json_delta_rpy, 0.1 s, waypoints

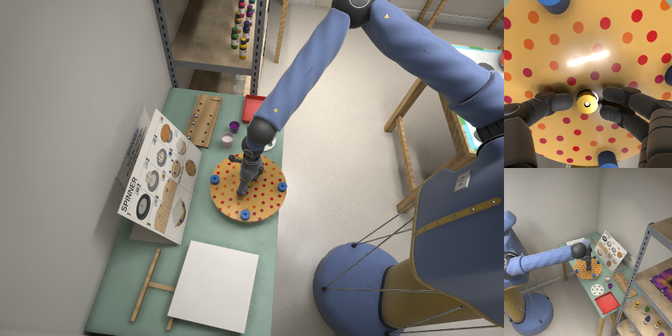R 759 9 64, 1 1 -100, -6 -100 -1, 38, tips 0 -32 158, 15 29 160, -15 29 160. Base. Camera 599 550 1114, 14 -50 -85, -93 -37 6

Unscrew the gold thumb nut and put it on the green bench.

{"arm": {"position": {"x": 0.1, "y": -0.1, "z": -1.0}, "rotation": {"roll": 0.0, "pitch": 0.0, "yaw": -15.3}, "grip": 0.24, "thumb": {"thumb_x": 0.0, "thumb_y": 1.3, "thumb_z": 0.1}, "index": {"index_x": 0.0, "index_y": 0.2, "index_z": -0.2}, "middle": {"middle_x": 0.0, "middle_y": -0.2, "middle_z": -0.1}}, "base": {"forward": 0.0, "left": 0.1, "turn_left": 0.0}}
